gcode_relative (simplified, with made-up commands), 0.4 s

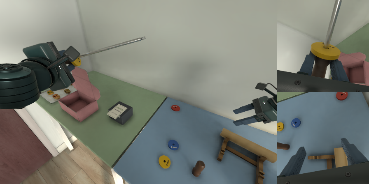R 431 -486 204, 36 47 -80, 75 -65 -4, 79. L 510 180 463, 99 -3 -10, -10 -24 -97, 31. Base. Head -6 34. Camera 118 -9 586, 82 -8 -57, -10 -100 0

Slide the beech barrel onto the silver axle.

T1 G91 G1 X-12.0 Y-59.4 Z-60.9 A-4.0 B1.4 C-6.1 S79.0
T2 G91 G1 X0.0 Y0.0 Z0.0 A0.0 B0.0 C0.0 S0.5
